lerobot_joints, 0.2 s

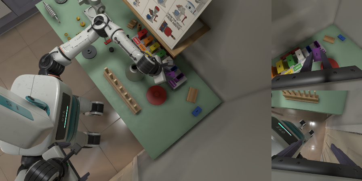R joints -11 141 64 108 154 -103 22, 250 -170 328, 0 0 -100, 64 -77 0, 128. L joints 105 41 -90 88 71 -85 63, 637 261 159, 53 15 -83, 28 -96 0, 31. Torso joints 291. Camera 474 -51 1063, -1 23 -97, 100 6 0
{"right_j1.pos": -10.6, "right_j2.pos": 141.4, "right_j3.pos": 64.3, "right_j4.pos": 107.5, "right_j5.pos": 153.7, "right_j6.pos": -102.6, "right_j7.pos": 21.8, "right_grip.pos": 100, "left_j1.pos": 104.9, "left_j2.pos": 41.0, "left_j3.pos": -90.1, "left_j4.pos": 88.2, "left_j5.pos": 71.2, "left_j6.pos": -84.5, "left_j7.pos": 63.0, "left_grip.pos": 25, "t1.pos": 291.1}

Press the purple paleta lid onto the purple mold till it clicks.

{"right_j1.pos": -10.6, "right_j2.pos": 141.4, "right_j3.pos": 64.3, "right_j4.pos": 107.5, "right_j5.pos": 153.8, "right_j6.pos": -102.7, "right_j7.pos": 21.7, "right_grip.pos": 100, "left_j1.pos": 103.2, "left_j2.pos": 29.5, "left_j3.pos": -92.0, "left_j4.pos": 70.5, "left_j5.pos": 66.4, "left_j6.pos": -87.2, "left_j7.pos": 71.7, "left_grip.pos": 17, "t1.pos": 291.0}
